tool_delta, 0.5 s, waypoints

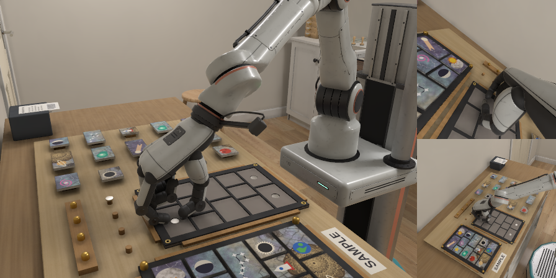R -68 423 605, 0 100 0, -91 0 -42, 5, tips 24 47 154, 25 85 157, 9 62 97, -14 58 87, -30 56 78. Base. Camera 442, 0 39 92, 100 0 0

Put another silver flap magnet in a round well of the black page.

R492507474500500500502t500500500i499503501m500500501r500500501l500500501 B500500500
